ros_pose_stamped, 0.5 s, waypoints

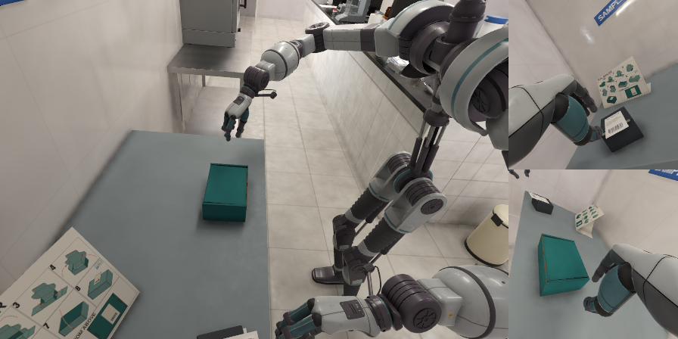R 638 -182 962, 12 12 -99, 65 74 17, 22, tips 22 28 153, 22 88 154, 8 54 92. L 499 570 946, 62 13 -77, -76 -15 -64, 34, tips 21 -31 153, 29 -84 154, 6 -86 154. Base. Camera 637 792 1575, -8 -77 -63, -100 4 8
right_pose: {position: {x: 0.6385, y: -0.1820, z: 0.9621}, orientation: {x: 0.354, y: 0.931, z: 0.078, w: 0.033}}
right_gripper: {position: 0.0222}
right_thumb: {thumb_x: 0.0218, thumb_y: 0.0284, thumb_z: 0.1530}
right_index: {index_x: 0.0224, index_y: 0.0879, index_z: 0.1541}
right_middle: {middle_x: 0.0085, middle_y: 0.0540, middle_z: 0.0923}
left_pose: {position: {x: 0.4991, y: 0.5698, z: 0.9456}, orientation: {x: -0.728, y: 0.597, z: -0.213, w: 0.263}}
left_gripper: {position: 0.0338}
left_thumb: {thumb_x: 0.0215, thumb_y: -0.0310, thumb_z: 0.1533}
left_index: {index_x: 0.0294, index_y: -0.0844, index_z: 0.1543}
left_middle: {middle_x: 0.0058, middle_y: -0.0860, middle_z: 0.1542}
base: {forward: 0.0000, left: 0.0000, turn_left: 0.000}

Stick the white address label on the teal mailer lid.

right_pose: {position: {x: 0.6380, y: -0.1822, z: 0.9623}, orientation: {x: 0.348, y: 0.934, z: 0.079, w: 0.034}}
right_gripper: {position: 0.0231}
right_thumb: {thumb_x: 0.0220, thumb_y: 0.0283, thumb_z: 0.1529}
right_index: {index_x: 0.0220, index_y: 0.0881, index_z: 0.1545}
right_middle: {middle_x: 0.0084, middle_y: 0.0540, middle_z: 0.0924}
left_pose: {position: {x: 0.5185, y: 0.5540, z: 0.8806}, orientation: {x: -0.673, y: 0.552, z: -0.309, w: 0.383}}
left_gripper: {position: 0.0278}
left_thumb: {thumb_x: 0.0214, thumb_y: -0.0331, thumb_z: 0.1530}
left_index: {index_x: 0.0299, index_y: -0.0825, index_z: 0.1543}
left_middle: {middle_x: 0.0058, middle_y: -0.0837, middle_z: 0.1549}
base: {forward: 0.0007, left: -0.0003, turn_left: 0.000}
